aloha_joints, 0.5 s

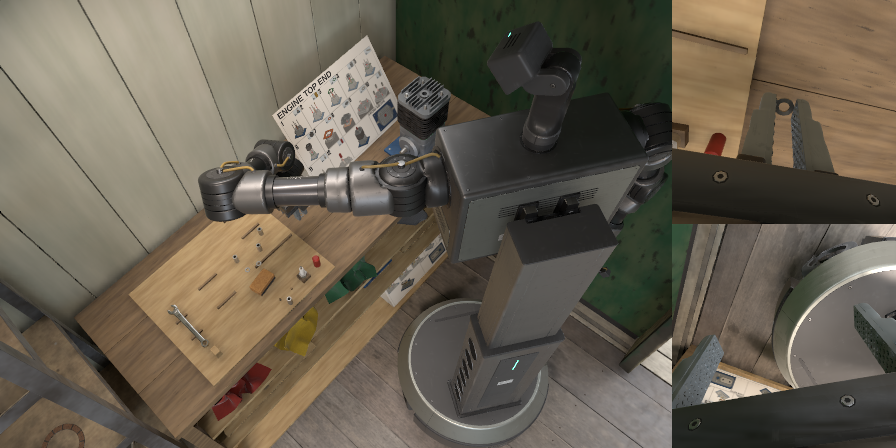R joints 17 28 -123 57 0 -25 -136, 106 -323 537, 0 0 -100, -97 26 0, 110. L joints 82 80 -114 116 -58 -15 -21, 335 493 952, 4 -3 -100, 60 -80 5, 15. Torso joints 891. Base. Camera -574 432 2332, 52 -2 -85, -19 -98 -9
[1.430, 1.392, -1.991, 2.028, -1.018, -0.253, -0.362, 0.14, 0.297, 0.483, -2.148, 0.999, -0.005, -0.439, -2.374, 1.00, 0.891, 0.000, 0.000, 0.000]

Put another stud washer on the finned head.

[1.560, 1.171, -1.946, 2.191, -1.147, -0.242, 0.068, 0.10, 0.298, 0.485, -2.148, 1.004, -0.005, -0.443, -2.374, 1.00, 0.891, 0.000, 0.000, 0.000]
